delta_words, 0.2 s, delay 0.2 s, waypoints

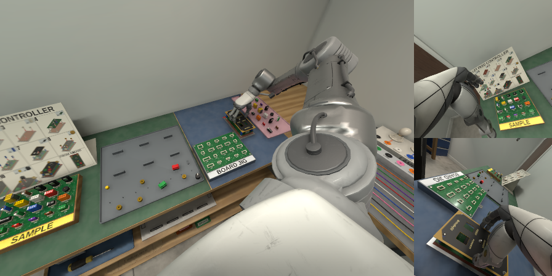R 189 570 656, -1 100 0, -91 -1 -42, 68, tips 12 9 134, 26 91 135, 7 94 135, -12 47 60. L -599 218 108, 0 100 0, 63 0 -77, 104, tips 9 10 133, 25 -112 135, 6 -113 135, -11 -113 131. Base. Head -39 48. Camera 636, 0 75 66, 100 0 0

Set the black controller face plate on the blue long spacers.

R up 1 tipaway 1 open 17t499491500i500510500m500506500r501497511 L near 1 tipaway 0 B500501500 E501500
